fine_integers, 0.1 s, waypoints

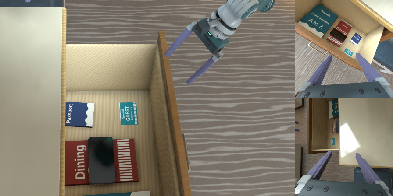R 340 -45 367, 7 41 -91, 59 -75 -29, 80. L 230 330 293, 41 -32 -85, -16 -95 27, 80. Camera 986 738 1208, -53 -34 -78, -63 77 9
33981,-4525,36690,-26122,-8373,-2825,8000,22956,32982,29335,27561,-1385,6402,8000

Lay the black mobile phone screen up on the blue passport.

34007,-4507,36703,-26117,-8377,-2825,8000,29348,30842,29231,29378,-1041,7312,8000
